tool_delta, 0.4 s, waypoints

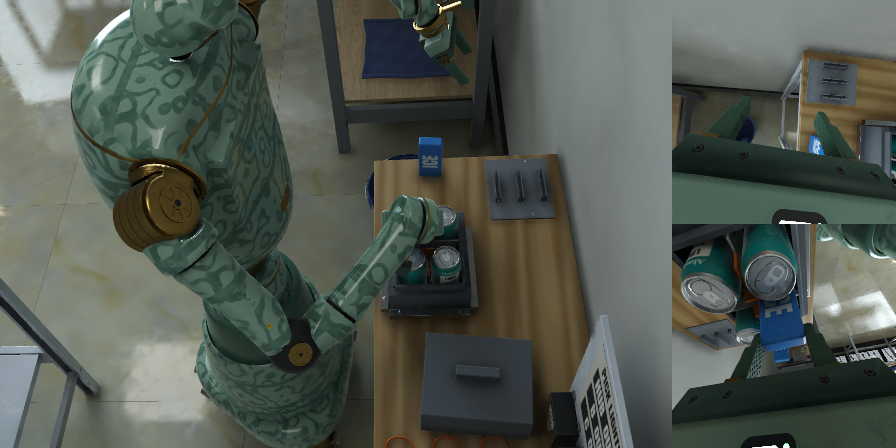R 29 1222 831, 0 85 52, -100 -1 2, 51. L 167 1173 1218, 53 84 -9, -17 0 -99, 84. Base. Camera 1397, -8 82 57, 100 10 0

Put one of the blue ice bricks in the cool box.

R523500537500500500490 L500500500 B500500500
